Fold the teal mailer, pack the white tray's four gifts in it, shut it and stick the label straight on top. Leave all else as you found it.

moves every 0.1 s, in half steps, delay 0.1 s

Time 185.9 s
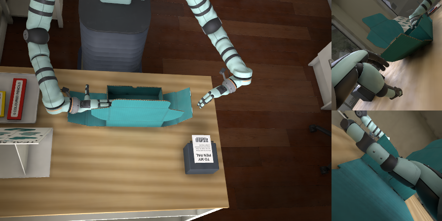C563 R497807388556583504582444505081t603509531i525625576m509626588e427775449 L603792399457584466565555552055t513495604i517427605m503427605e611772490

Ri499500499m494502499
Ri497498503m488504497
Ri497494508m488506494
Ri497490512m488505493 L497496500
Ri498490512m488503494
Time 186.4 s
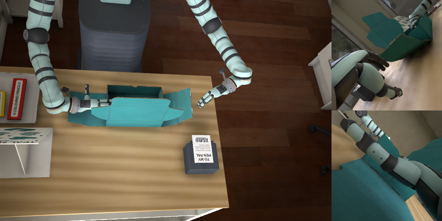C563 R497807388556583504583444506081t603509531i522624576m504629585e427775449 L603792399457584467566555552055t513495604i517427605m503427605e611772490

Ri501490511m493499500
Ri504492508m501495507
Ri507496503m510494509
Ri510501497m512493509
Ri511505493m512491510
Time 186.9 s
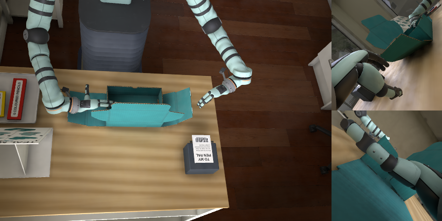C563 R497807388556583504582444505081t603509531i522615587m503630584e427775448 L603792399457584467566554552055t513495604i517427605m503427605e611772490

Ri508508489m509491509
Ri502507492m502493507
Ri494502498m491498502
Ri488497506m488504495
Ri488494509m488505494 L482510500
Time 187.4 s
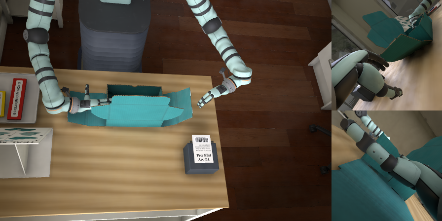C563 R497807388556583504582444505081t603509531i527626573m511623592e427775449 L603792399457584467566554552055t513495604i517427605m503427605e611772490

Ri489493508m488507490 L457526498498500499500
Ri496490511m489507490 L450512498496500502500
Ri504492509m493502497 L452482499496500505500
Ri510493507m502496507 L446460500495500506500
Ri511498502m511496507 L437448498494500508500
